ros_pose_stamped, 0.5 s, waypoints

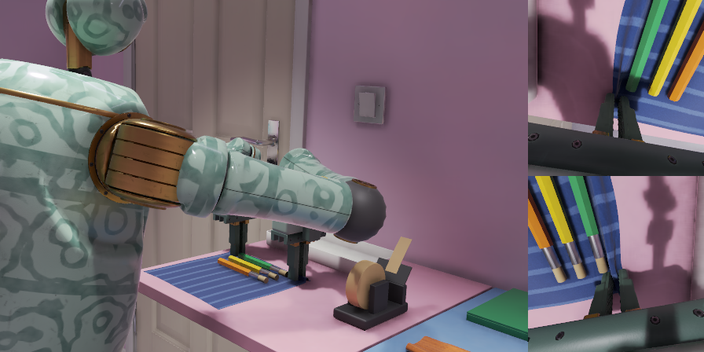R 533 -92 13, 0 0 -100, 100 0 0, 11. L 535 98 13, 0 0 -100, -100 -1 0, 8. Base. Camera -295 -891 414, 66 73 -18, 74 -67 3
right_pose: {position: {x: 0.5333, y: -0.0919, z: 0.0130}, orientation: {x: -0.708, y: -0.706, z: 0.001, w: 0.003}}
right_gripper: {position: 0.0108}
left_pose: {position: {x: 0.5353, y: 0.0985, z: 0.0130}, orientation: {x: 0.712, y: -0.702, z: -0.001, w: 0.002}}
left_gripper: {position: 0.0078}
base: {forward: 0.0000, left: 0.0000, turn_left: 0.000}

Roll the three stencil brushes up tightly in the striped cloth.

right_pose: {position: {x: 0.5269, y: -0.0924, z: 0.0094}, orientation: {x: -0.708, y: -0.706, z: 0.002, w: 0.002}}
right_gripper: {position: 0.0055}
left_pose: {position: {x: 0.5276, y: 0.0987, z: 0.0085}, orientation: {x: 0.712, y: -0.702, z: -0.007, w: 0.001}}
left_gripper: {position: 0.0048}
base: {forward: 0.0001, left: 0.0003, turn_left: 0.000}
